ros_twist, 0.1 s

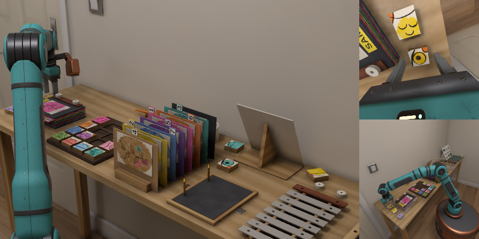R 690 509 38, 0 0 -100, 35 94 0, 74. Camera -798 -1003 817, 79 47 -40, 51 -86 0

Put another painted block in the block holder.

twist: {linear: {x: 0.005, y: 0.010, z: -0.034}, angular: {x: 0.00, y: 0.00, z: 0.00}}
gripper: {position: 0.074}
